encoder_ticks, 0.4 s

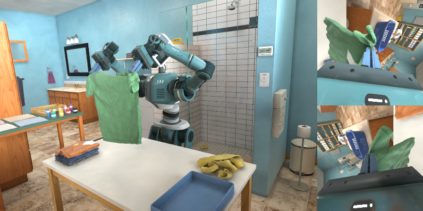R joints 138 19 -105 83 91 -73 -26, 567 -53 1341, 77 2 -64, -64 -1 -77, 2. L joints 124 49 -85 93 79 -84 -46, 564 260 1343, 77 0 -64, 64 1 77, 3. Torso joints 425. Base. Camera 1258 973 1382, -76 -62 -20, -63 78 -5
3620,2259,849,2995,3079,1217,1757,2,3459,2607,1085,3103,2945,1095,1526,3,425,0,0,2048

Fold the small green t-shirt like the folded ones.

3621,2256,850,2991,3079,1213,1754,0,3458,2608,1085,3103,2944,1096,1526,0,425,0,0,2048
